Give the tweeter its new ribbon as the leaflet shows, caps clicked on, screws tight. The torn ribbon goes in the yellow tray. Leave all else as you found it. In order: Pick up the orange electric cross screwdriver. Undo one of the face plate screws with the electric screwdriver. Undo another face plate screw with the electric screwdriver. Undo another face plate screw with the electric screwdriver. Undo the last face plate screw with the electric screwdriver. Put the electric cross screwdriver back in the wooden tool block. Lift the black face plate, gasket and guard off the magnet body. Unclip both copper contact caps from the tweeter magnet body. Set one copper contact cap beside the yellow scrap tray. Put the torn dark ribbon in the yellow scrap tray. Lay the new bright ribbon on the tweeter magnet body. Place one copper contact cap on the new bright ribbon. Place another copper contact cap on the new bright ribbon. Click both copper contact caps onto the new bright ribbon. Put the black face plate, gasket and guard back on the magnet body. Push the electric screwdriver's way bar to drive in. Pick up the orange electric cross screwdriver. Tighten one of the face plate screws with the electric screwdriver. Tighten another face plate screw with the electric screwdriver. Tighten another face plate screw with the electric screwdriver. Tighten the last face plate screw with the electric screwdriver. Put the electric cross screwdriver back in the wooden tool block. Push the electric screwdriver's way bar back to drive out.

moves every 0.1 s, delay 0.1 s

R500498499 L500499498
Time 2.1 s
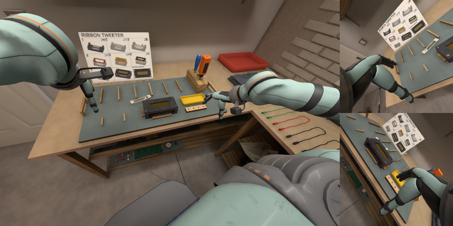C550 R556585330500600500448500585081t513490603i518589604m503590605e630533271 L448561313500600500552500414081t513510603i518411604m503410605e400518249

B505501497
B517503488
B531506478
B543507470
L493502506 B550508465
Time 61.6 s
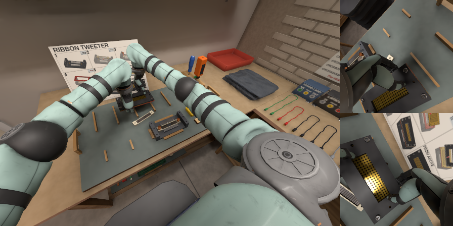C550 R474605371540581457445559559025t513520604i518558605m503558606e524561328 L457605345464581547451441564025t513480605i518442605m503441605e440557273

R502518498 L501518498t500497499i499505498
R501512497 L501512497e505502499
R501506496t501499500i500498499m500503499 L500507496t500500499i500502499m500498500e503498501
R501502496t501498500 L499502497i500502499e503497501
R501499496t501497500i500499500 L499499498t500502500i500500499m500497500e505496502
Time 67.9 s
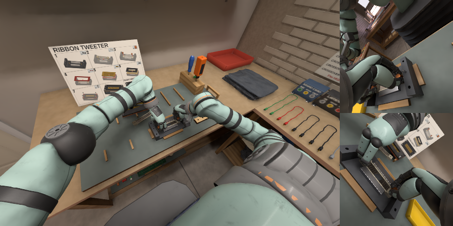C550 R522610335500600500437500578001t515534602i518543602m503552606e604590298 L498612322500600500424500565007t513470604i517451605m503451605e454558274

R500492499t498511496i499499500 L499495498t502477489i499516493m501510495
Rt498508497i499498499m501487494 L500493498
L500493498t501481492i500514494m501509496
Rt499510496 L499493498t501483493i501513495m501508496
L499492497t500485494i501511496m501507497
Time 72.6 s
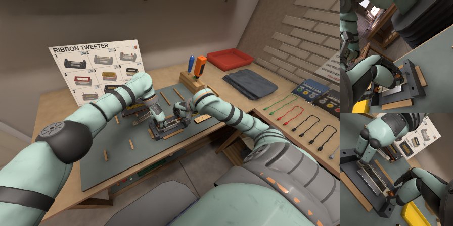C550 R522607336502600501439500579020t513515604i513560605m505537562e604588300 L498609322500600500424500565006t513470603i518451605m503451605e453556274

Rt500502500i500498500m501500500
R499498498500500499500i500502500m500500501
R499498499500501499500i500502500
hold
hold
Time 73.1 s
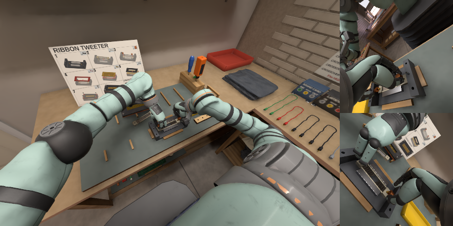C550 R522607336503600501440501580019t513517604i513561605m505536563e603588301 L498609322500600500424500565006t513470603i518451605m503451605e453556274

hold
R500498498501501499500
hold
hold
R500499499
hold
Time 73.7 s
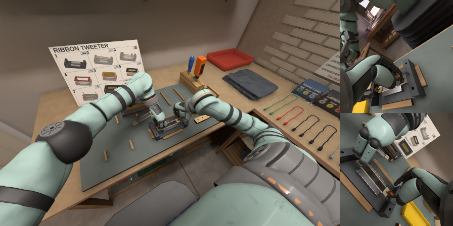C550 R522607336504600502441501581019t513517604i513561605m505536563e603587301 L498609322500600500424500565006t513470603i518451605m503451605e453556274

R500499499500501500500
hold
R499498498501501499500
hold
hold
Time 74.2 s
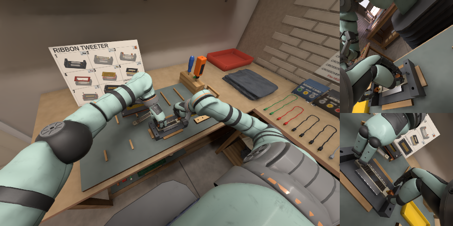C550 R522607336504600502442501581019t513517604i513561605m505536563e603587302 L498609322500600500424500565006t513470603i518451605m503451605e453556274

R500498499
hold
R500499499500501499500
hold
L499498498
R499498499501500500500
R500498499501501500500
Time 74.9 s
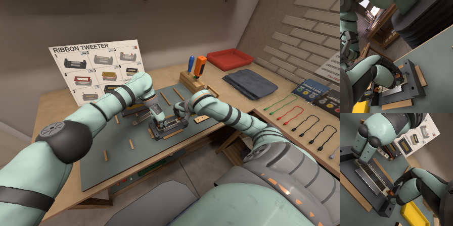C550 R523607336505600502443501582019t513517604i513561605m505536563e603587302 L498609322500600500424500565006t513470603i518451605m503451605e453556274

hold
hold
R499499498500500499500
Lt499485495m501508496
R500498499501501500500
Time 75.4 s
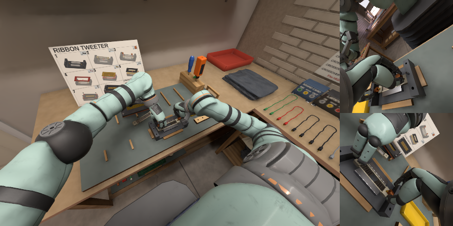C550 R523608336506600503443501582019t513517604i513561605m505536563e602587302 L498609322500600500424500565006t513470603i518451605m503451605e453556274

R500498499501501500500
hold
hold
R500498499500501499500
hold
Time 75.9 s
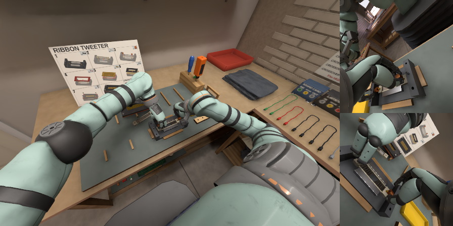C550 R523608336506600503444501583019t513517604i513561605m505536563e602587302 L498609322500600500424500565007t512471604i518452605m503451605e453556274

hold
hold
R499499499501501500500 Lt502484494
hold
hold
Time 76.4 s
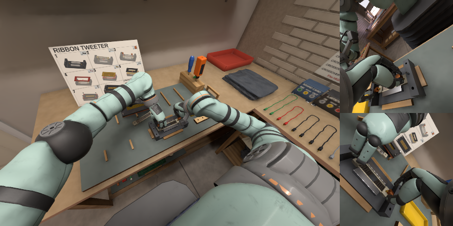C550 R523608336507600504446501584019t513517604i513561605m505536563e602587303 L498609322500600500424500565007t512471604i518452605m503451605e453556274

R500498498500500499500
hold
hold
R500499499501501500500
hold
